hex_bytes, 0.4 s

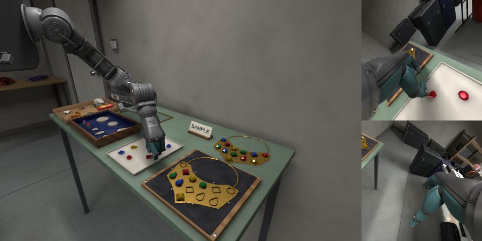R -477 190 393, 0 100 0, 44 0 -90, 96, tips 15 -12 123, 21 106 124, 4 106 125, -13 107 122. L -104 357 534, 0 100 1, -45 0 89, 14, tips 17 -26 107, 17 -67 108, 7 -43 74, -10 -40 66. Base. Camera 394, -1 39 92, 100 2 0

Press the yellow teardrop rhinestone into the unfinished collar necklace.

800800800800800800000800800800800800800800800800800800800935C4D82B7F180AA95D94800800800800800800800800800800800800800800800
